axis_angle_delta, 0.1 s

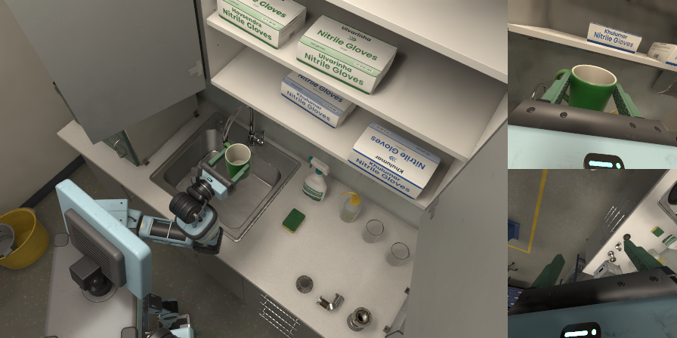R 295 -252 1524, 18 0 -98, 0 100 0, 110. L 445 280 1523, 75 66 -1, 66 -75 1, 77. Camera 409 -354 2547, 7 50 -86, 99 -14 1

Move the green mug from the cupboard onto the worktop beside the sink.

right position: 0.0 0.0 0.0
left position: 1.3 -1.6 -5.1; rotation: -0.04 0.11 -0.99 0.9; gripper: 6.7
